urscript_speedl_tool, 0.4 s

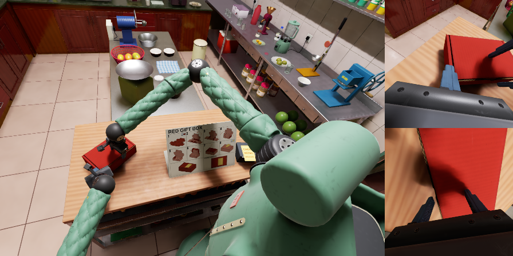R -303 920 577, -14 99 8, -83 -16 53, 74. L -382 916 457, -51 60 62, 76 -1 65, 0. Base. Camera 1006, 10 75 66, 99 -13 0

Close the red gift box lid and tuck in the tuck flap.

speedl(in_tool([-0.002, -0.006, 0.024, 0.08, 0.01, 0.00]), a=5) # right
rq_move(85) # right
speedl(in_tool([0.024, -0.006, -0.015, 0.03, 0.01, -0.01]), a=5) # left
rq_move(255) # left
set_base([0.000, 0.000, 0.000])
